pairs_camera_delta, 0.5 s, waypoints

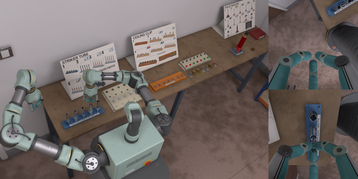R -285 66 1849, -12 62 78, 3 78 -62, 6, tips 0 -10 146, 9 5 146, -10 6 146. L -536 91 1517, -11 62 78, 85 -35 40, 9, tips 0 13 147, 11 -6 146, -11 -6 147. Base. Camera 1687, 11 -62 -78

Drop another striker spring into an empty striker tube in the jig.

R: position x=-3 y=+16 z=+20 grip=-6 thumb thumb_x=+0 thumb_y=+11 thumb_z=-6 index index_x=-14 index_y=-9 index_z=-9 middle middle_x=+14 middle_y=-8 middle_z=-8 | L: position x=+0 y=+0 z=+0 grip=+1 thumb thumb_x=+0 thumb_y=+0 thumb_z=+0 index index_x=+0 index_y=+0 index_z=+0 middle middle_x=+0 middle_y=+0 middle_z=+0 | base forward=+0 left=+0 turn_left=+0.0
